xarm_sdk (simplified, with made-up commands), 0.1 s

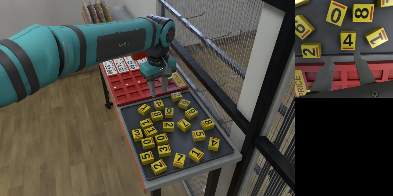R 460 574 56, -1 0 -100, -87 -50 0, 36. Camera 449 -105 606, -3 76 -65, 100 1 -4
arm.set_servo_cartesian([459.5, 574.0, 56.3, 179.8, 0.2, -59.9])
arm.set_gripper_position(278)

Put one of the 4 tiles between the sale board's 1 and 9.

arm.set_servo_cartesian([458.3, 547.8, 47.0, 179.7, 0.1, -71.9])
